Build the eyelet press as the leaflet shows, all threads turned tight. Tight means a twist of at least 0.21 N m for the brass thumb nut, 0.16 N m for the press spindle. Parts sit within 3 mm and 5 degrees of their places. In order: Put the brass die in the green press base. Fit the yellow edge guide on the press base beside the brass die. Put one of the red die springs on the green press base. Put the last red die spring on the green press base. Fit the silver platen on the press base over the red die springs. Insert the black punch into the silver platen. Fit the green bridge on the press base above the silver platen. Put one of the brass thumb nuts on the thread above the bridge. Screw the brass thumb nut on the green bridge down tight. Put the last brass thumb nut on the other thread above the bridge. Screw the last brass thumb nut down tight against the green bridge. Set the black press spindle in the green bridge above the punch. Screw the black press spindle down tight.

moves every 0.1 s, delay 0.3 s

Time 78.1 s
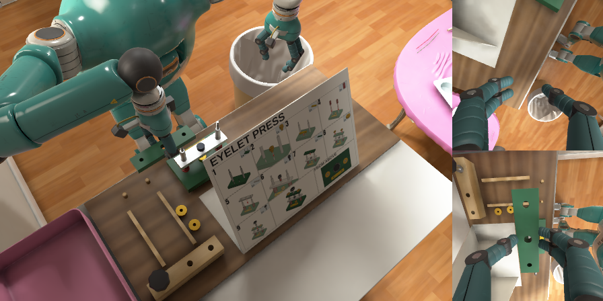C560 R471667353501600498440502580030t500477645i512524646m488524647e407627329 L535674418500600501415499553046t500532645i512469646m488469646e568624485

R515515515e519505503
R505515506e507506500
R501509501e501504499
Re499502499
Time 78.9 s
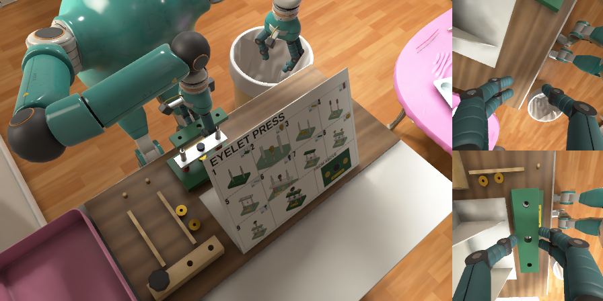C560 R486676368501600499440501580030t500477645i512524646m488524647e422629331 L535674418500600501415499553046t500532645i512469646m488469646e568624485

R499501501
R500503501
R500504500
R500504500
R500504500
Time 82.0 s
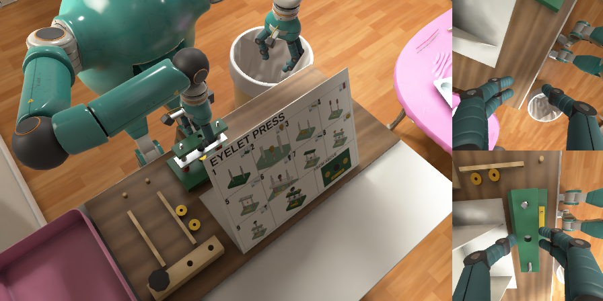C560 R485687368502600497442504581035t500474646i512526647m488526647e422634329 L535674418500600500415499553046t500532645i512469646m488469646e568624485

R491469494501537500500t500498500
R483468489501543499500e477478503
R476475484501546499500e467481501
R471484480501547500500e462487500
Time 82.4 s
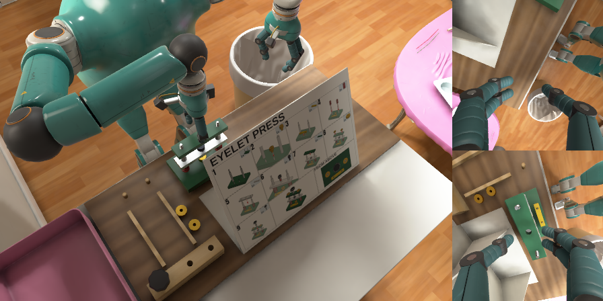C560 R484677367501600497475503597046t500468646i512531647m488531647e421629331 L535674418500600501415499553046t500532645i512469646m488469646e568624485

R464493474501547500500
R461500469500548500500
R468512466501548500500
R481522465501547500500e470509499
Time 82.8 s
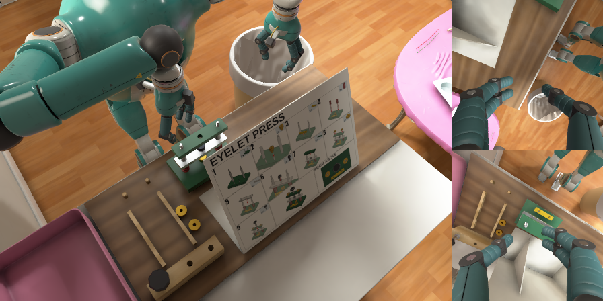C560 R470667358501600498551501586047t500468646i512531647m488531647e402621331 L535674418499600500415499553046t500532645i512469646m488469646e568624485

R498532465500546501500e489510497
R514541466500544500500e506513494
R525546468500539500500e519515492
R530547470500535500500e527516492
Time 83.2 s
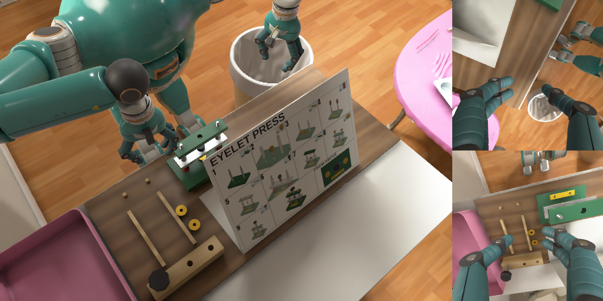C560 R461674344501600499592500538047t500468646i512531647m488531647e389624331 L535674418500600500415499553046t500532645i512469646m488469646e568624485

R532546472500533500500
R531545474500532500500
R525541479499527499500
R519536485499520499500
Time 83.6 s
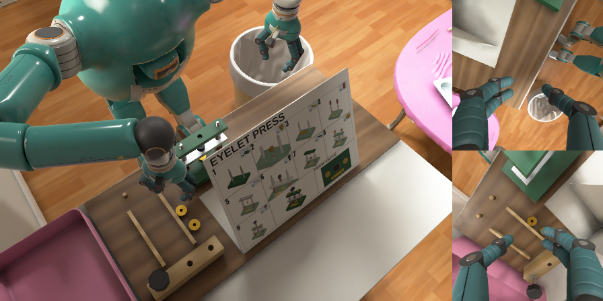C560 R473696329499600500597501474047t500468646i512531647m488531647e399632327 L535674418500600501415499553046t500532645i512469646m488469646e568624485

R511528492499510499500
R505521497
R501511499
R500504500
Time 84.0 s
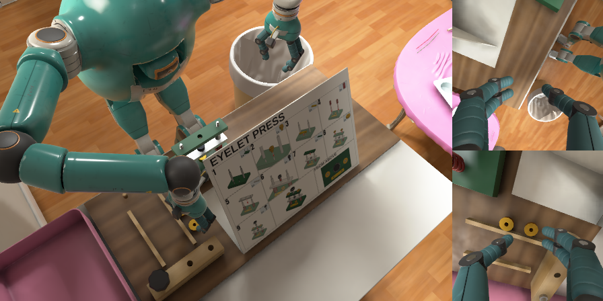C560 R481712321499600500584500446047t500468646i512531647m488531647e408640325 L535674418500600501415499553046t500532645i512469646m488469646e568624485

hold
hold
R500500501t500504500i500496500m500495500
R500501501t500505500i500495500m500494500e500496501
Rt500505500i500495500
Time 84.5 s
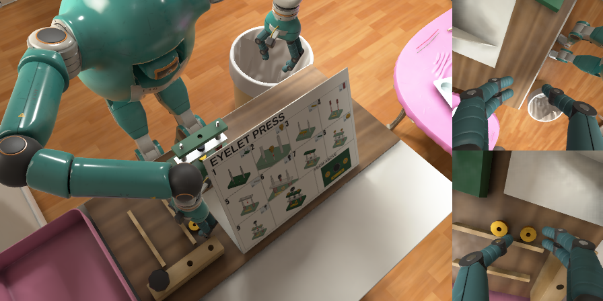C560 R481715321500600499584500446047t500468646i512531647m488531647e408642325 L535674418500600500415499553046t500532645i512469646m488469646e568624485

R501500500t500503499i500498499m500497499
R500504500t500509498i500493499m500493498
R500508500t500503500i500498500m500497500
R500508500t500506499i500495499m500495499
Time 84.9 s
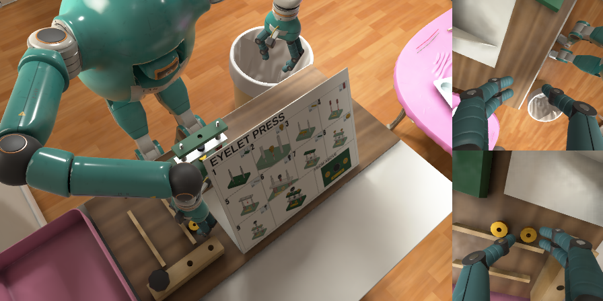C560 R481715321500600499585499447037t500472646i512527647m488526647e409641325 L535674418500600501415499553046t500532645i512469646m488469646e568624485

R500506500t500497501i500502501m500503501
hold
R500501500i500502501
hold
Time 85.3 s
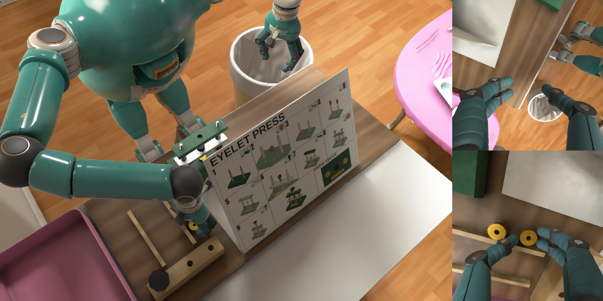C560 R481718321500600499585500447027t500478645i512523646m488521646e409642325 L535674418500600500415499553046t500532645i512469646m488469646e568624485

hold
Rt500505500i500495500m500495500
hold
Rt500505500i500495500m500495500
Rt500505500i500495500m500495500
Rt500500501i500495500m500499500
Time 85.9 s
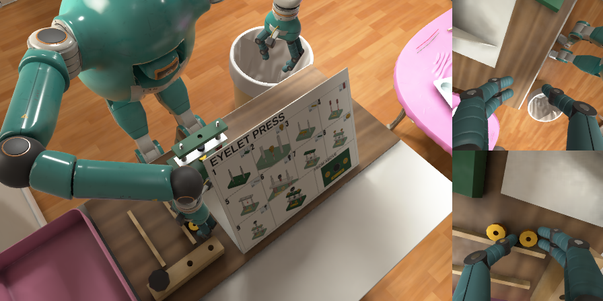C560 R481719321500600499585500447032t500475645i512524647m488524647e409643325 L535674418500600501415499553046t500532645i512469646m488469646e568624485

Rt500499500i500494500
Rt500504499i500498499m500496499
Rt500511496i500495498m500493498
Rt500512496m500492498
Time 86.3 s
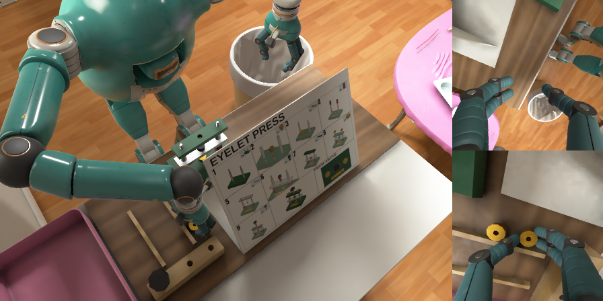C560 R481719321500600499585500447023t500479646i512519647m488520647e409643325 L535674418500600501415499553046t500532645i512469646m488469646e568624485

Ri500494497
R500497500i500493497m500491497
R500491500
R498484503500498500500t500510496
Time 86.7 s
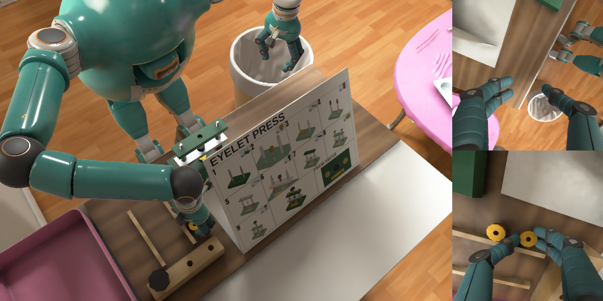C560 R481719321500600499585500447020t500481645i512518647m488519647e409643325 L535674418500600501415499553046t500532645i512469646m488469646e568624485

R494477507500494500500t500511496
R486470514500486500500i500492498m500490497
R476464523501475500500t500513495i500491497m500489496
R470461529501468500500e469478505
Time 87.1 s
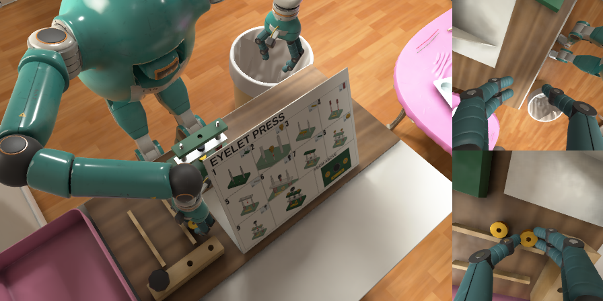C560 R481714322500600499586500449020t500481645i512517646m488519647e407640325 L535674418500600501415499553046t500532645i512469646m488469646e568624485

R468460531500466500500e469478507
R467458532500465501500
R467458532500465501500
R468458532501465501500
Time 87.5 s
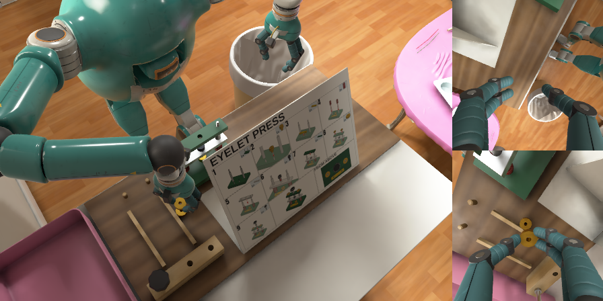C560 R472700331501600500598499479020t500481645i512517646m488519647e398634327 L535674418500600501415499553046t500532645i512469646m488469646e568624485

R468458532501465501500
R472458533500462501500
R481460534500458501500e494485508
R497466532501454501500e511485504
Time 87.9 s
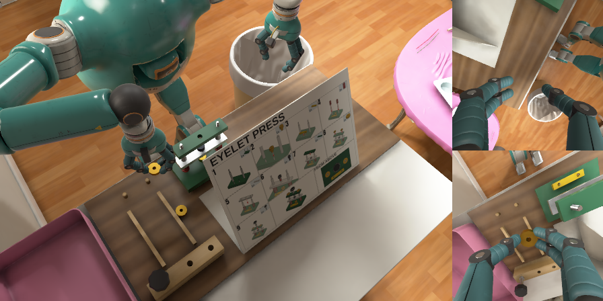C560 R456680347500600499593500538020t500481645i512517646m488519647e382625332 L535674418499600501415499553046t500532645i512469646m488469646e568624485

R515475529501453501500e530487499
R533484524501453501500e547490497
R547492520501452501500e560495497
R555497518500453500500e565501500
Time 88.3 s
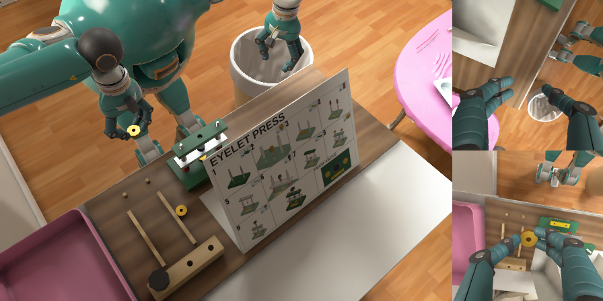C560 R451664362501600498551501586020t500481645i512517646m488519647e386619333 L535674418500600501415499553046t500532645i512469646m488469646e568624485

R559499517500453500500e566504505
R554502515500453500500e559508508
R545505512500453499500e547511508
R536510509500452499500e537516506
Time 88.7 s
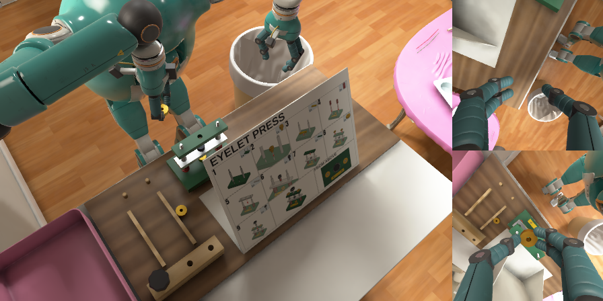C560 R472660370500600499481501598020t500481645i512517646m488519647e414619333 L535674418500600501415499553046t500532645i512469646m488469646e568624485

R528516507500452500500e529518504
R521521505500453500500e522520502
R514524504500453499500e515522499
R508524502500457499500e508520497
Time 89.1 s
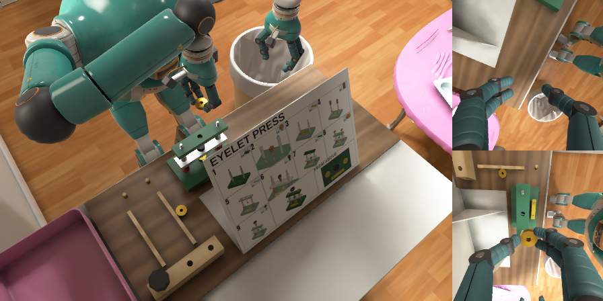C560 R489663374500600499427501568020t500481645i512517646m488519647e429623336 L535674418500600501415499553046t500532645i512469646m488469646e568624485

R504520501500463499500
R502517501500471500500
R501512500500480500500
R500507500500488500500
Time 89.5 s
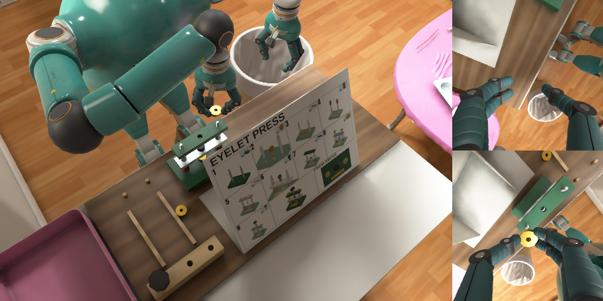C560 R496672376501600499400501505020t500481645i512517646m488519647e437632336 L535674418500600501415499553046t500532645i512469646m488469646e568624485

R500503500500495500500
R500500500
hold
hold
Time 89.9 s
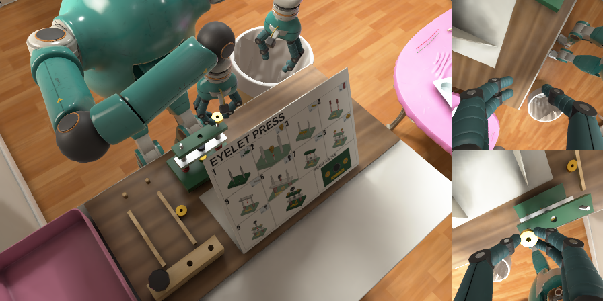C560 R497678376501600499404500472020t500481645i512517646m488519647e438637335 L535674418500600500415499553046t500532645i512469646m488469646e568624485

R500500499
R499502499
R499503500
R500504500
R500505500
R500506500
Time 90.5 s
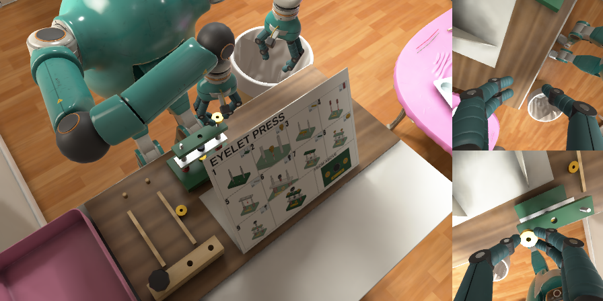C560 R497679376501600499404500471020t500481645i512517646m488519647e437638335 L535674418500600501415499553046t500532645i512469646m488469646e568624485

R500506500
R500506500
R500505500
R500505500
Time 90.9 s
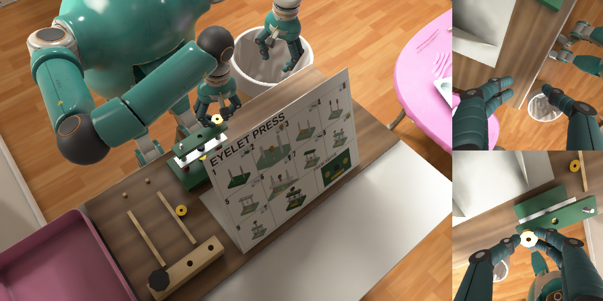C560 R497681376501600499404500472020t500481645i512517646m488519647e437639334 L535674418500600501415499553046t500532645i512469646m488469646e568624485

R500504500
R500500500
hold
hold
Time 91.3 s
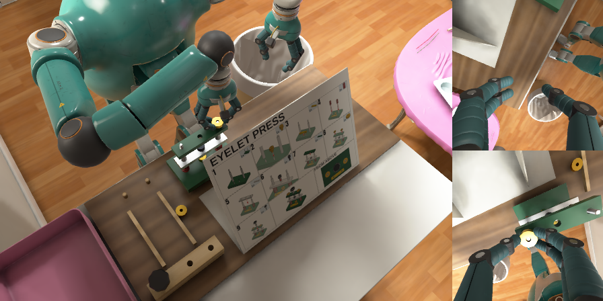C560 R497683376501600499404500472020t500481645i512517646m488519646e437640334 L535674418500600501415499553046t500532645i512469646m488469646e568624485

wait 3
R499500500500502500500
R499500500500513500500
R499500500500527500500
R499500500500542500500t500512496i500493498m500490497
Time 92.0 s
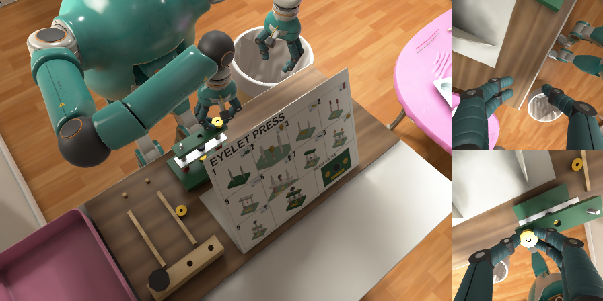C560 R497683376501600499404500472020t500481645i512517646m488519646e438640334 L535674418500600501415499553046t500532645i512469646m488469646e568624485

R499500500500554500500e496491500
R499501500500558500500
R499500500500559500500m500491497
R499500500500559500500t500512496e497490501
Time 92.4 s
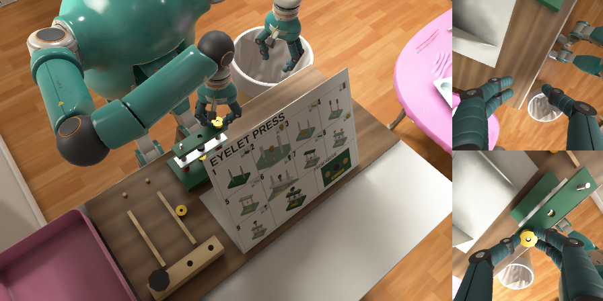C560 R497683376500600499405501531020t500481645i512517646m488519646e437638334 L535674418500600501415499553046t500532645i512469646m488469646e568624485

R499501500500559499500
R499501500500559499500e495488501
R499501500501559500500
R499500500501559500500
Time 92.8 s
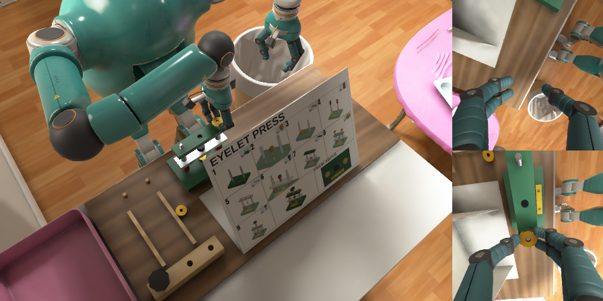C560 R497683375500600499454501589020t500481645i512517646m488519646e436635334 L535674418500600500415499553046t500532645i512469646m488469646e568624485

R499500500500559500500e497488503
R499501501500559500500
R499501501500559500500
R499501501501559500500e496488503
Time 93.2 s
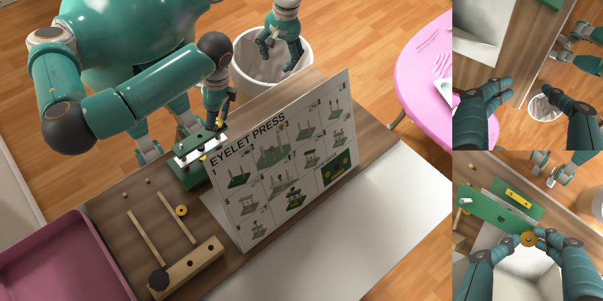C560 R496683376501600499551500586020t500481645i512517646m488519646e434629335 L535674418500600501415499553046t500532645i512469646m488469646e568624485

R499501501501559500500
R500501501500559500500
R500501501500558500500e498487505
R500501501500559500500
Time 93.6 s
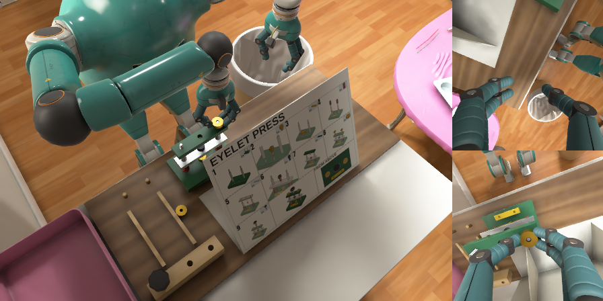C560 R496683376501600500597499525020t500481645i512517646m488519646e433625336 L535674418500600501415499553046t500532645i512469646m488469646e568624485

R500501501500559500500e498485507
R500501500500559500500
R500501500500559500500
R500501500500558500500e497486507
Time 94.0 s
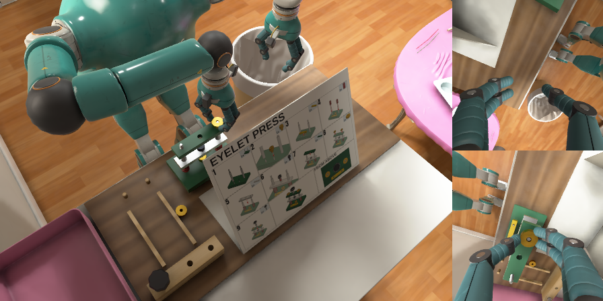C560 R496683376501600499580499440020t500482645i512517646m488520646e432620339 L535674418500600500415499553046t500532645i512469646m488469646e568624485

R500501500500558500500
R500501500500559500500
R500501500500555500500e498486509
R499501500500534500500
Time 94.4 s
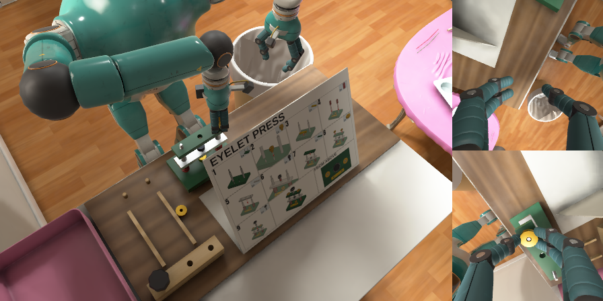C560 R497683376501600499493499400020t500482645i512517646m488520646e431612343 L535674418500600501415499553046t500532645i512469646m488469646e568624485

R499501500500512500500
hold
hold
R500500500500500500500
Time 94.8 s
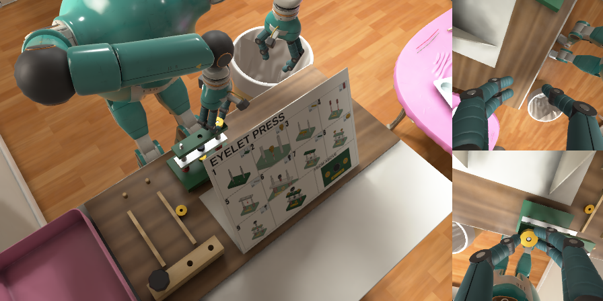C560 R497683376501600499444500417020t500482645i512517646m488519646e431608345 L535674418500600501415499553046t500532645i512469646m488469646e568624485

hold
hold
hold
R500500500500500500500
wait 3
R499500500500498500500t500508497i500494498m500493498
R499500500500492500500t500502500i500498500m500498500
R499500499500473501500t500499500i500501500m500501500
R499500499500454501500t500498500i500502500m500502500e500511492
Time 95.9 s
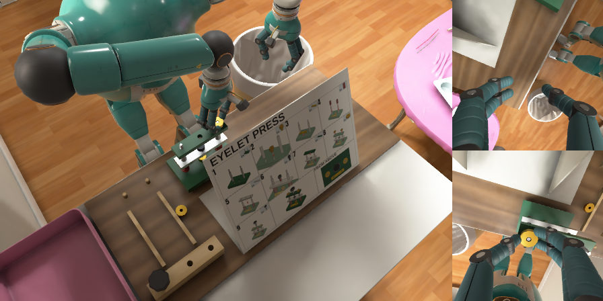C560 R497683376501600499443500418020t500482645i512517646m488519646e431608346 L535674418500600501415499553046t500532645i512469646m488469646e568624485

R499500499500445500500t500497500i500504500m500504500
R499500500500444500500t500496500i500505500m500505500
R499500500500444500500t500495499i500506500e501512493
R500500500500444500500t500496499
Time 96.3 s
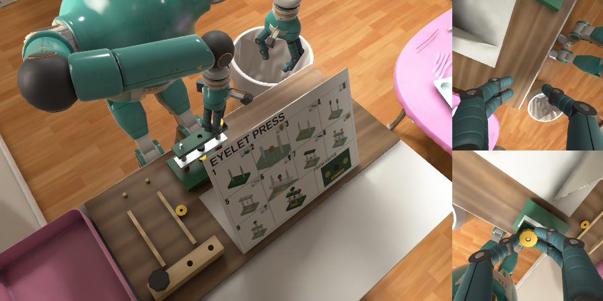C560 R497683376500600499479499402024t500479646i512519647m488520646e431611343 L535674418500600500415499553046t500532645i512469646m488469646e568624485

R500500500500444500500t500498500
R500500499500444500500e502513494
R500500499500443500500
R500500500500443500500e502510496
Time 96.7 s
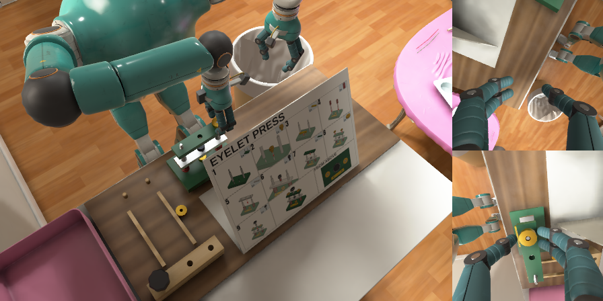C560 R496683376501600499560499420034t500474645i512524647m488525647e432617340 L535674418500600500415499553046t500532645i512469646m488469646e568624485

R500500500500443500500
R500500500499444500500
R500501500499444500500e503511497
R500500499500444500500
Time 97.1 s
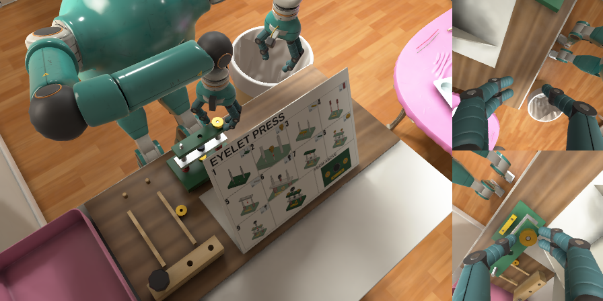C560 R496683376501600500600499504035t500473646i512526647m488525647e432624337 L535674418500600500415499553046t500532645i512469646m488469646e568624485

R501499499500444501500
R501500500500444501500e504510498
R501500500500444500500
R500500500500443500500e501507498
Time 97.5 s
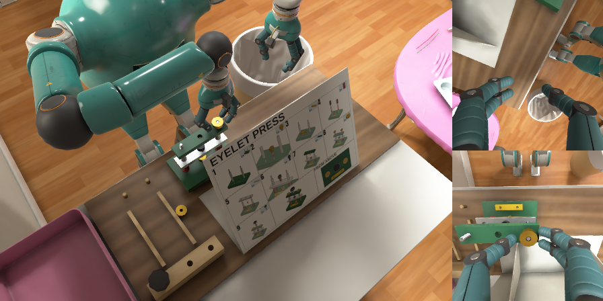C560 R496683375501600499563500578035t500473646i512526647m488525647e434630335 L535674418500600501415499553046t500532645i512469646m488469646e568624485

R500501500499443500500
R501500501499444500500
R501500501500444500500
R500500500500444500500e502508499
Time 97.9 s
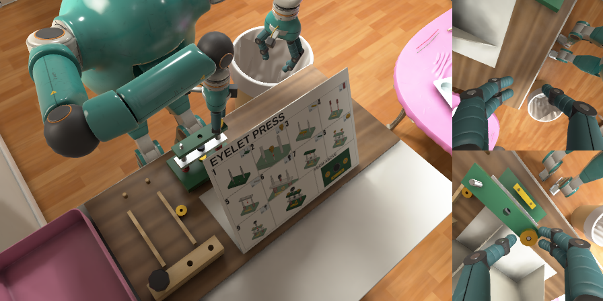C560 R497683375501600499483501598035t500473646i512526647m488525647e435633334 L535674418500600501415499553046t500532645i512469646m488469646e568624485

R500500500500443500500
R500500501500443500500
R500500501500444500500e503506500
R500500501499448500500
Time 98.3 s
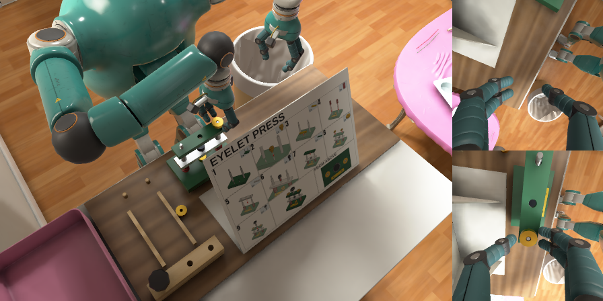C560 R497683375501600499420501560035t500473646i512526647m488525647e436637334 L535674418500600501415499553046t500532645i512469646m488469646e568625485

R500500500499467500500
hold
hold
hold
